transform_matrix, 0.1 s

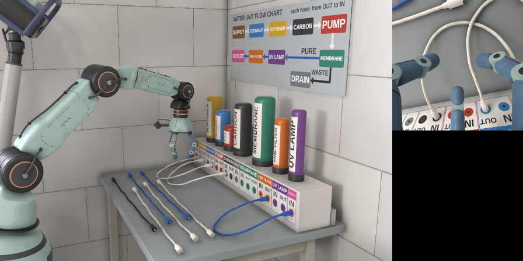R 545 167 116, -7 -4 -100, 74 67 -7, 51, tips 0 -33 146, 29 17 147, -29 17 146. Base. Camera 4 -1270 523, 39 90 -20, 92 -39 0
matrix: -0.670 0.739 -0.065 0.545 0.742 0.670 -0.036 0.167 0.017 -0.073 -0.997 0.116; gripper: 0.051; thumb: 0.000 -0.033 0.146; index: 0.029 0.017 0.147; middle: -0.029 0.017 0.146
base: 0.000 0.000 0.000

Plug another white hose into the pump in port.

matrix: -0.474 0.872 -0.123 0.519 0.868 0.486 0.100 0.156 0.147 -0.060 -0.987 0.115; thumb: 0.000 -0.034 0.147; middle: -0.029 0.016 0.146
